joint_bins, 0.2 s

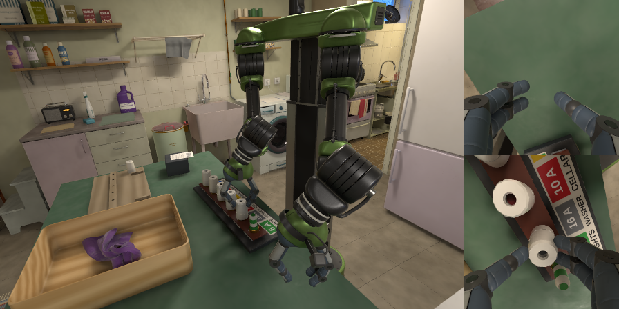R joints -50 34 86 -41 -107 -117, 502 170 98, 0 0 -100, -86 50 0, 29, tips 0 -23 145, 12 23 146, -12 23 146. L joints 32 34 90 39 -104 125, 599 471 113, 0 0 -100, 77 -63 0, 30, tips 0 24 145, 12 -23 147, -12 -23 147. Torso joints 593. Base. Camera 902 686 529, -55 -74 -38, -78 62 -7

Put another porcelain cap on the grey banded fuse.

128 129 127 127 126 130 61 128 122 130 128 133 129 128 133 129 128 128 128 128 128 128 61 128 128 128 128 128 128 128 128 128 128 128 128 128
